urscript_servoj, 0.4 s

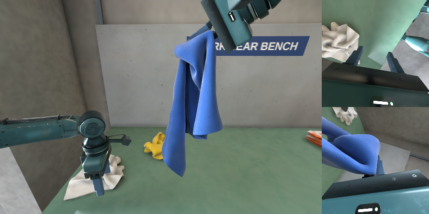R joints 129 43 -78 95 108 -63 -96, 473 -70 1359, 60 65 -47, -1 60 80, 5. L joints 107 46 -105 110 100 -84 -20, 430 188 956, 0 1 -100, -99 -16 0, 70. Torso joints 356. Base. Head 0 20. Camera 122 0 1325, 94 0 -34, 0 -100 0
servoj([2.2526, 0.7453, -1.3640, 1.6581, 1.8809, -1.1027, -1.6761]) # right
rq_move(243) # right
servoj([1.8690, 0.8085, -1.8334, 1.9167, 1.7443, -1.4647, -0.3411]) # left
rq_move(93) # left
set_torso([0.356])
set_base([0.000, 0.000, 0.0000])
set_head([-0.0011, 0.3497])

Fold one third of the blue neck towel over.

servoj([2.2527, 0.7453, -1.3636, 1.6577, 1.8813, -1.1038, -1.6796]) # right
rq_move(255) # right
set_base([0.000, -0.011, 0.0000])
set_head([-0.0011, 0.3515])
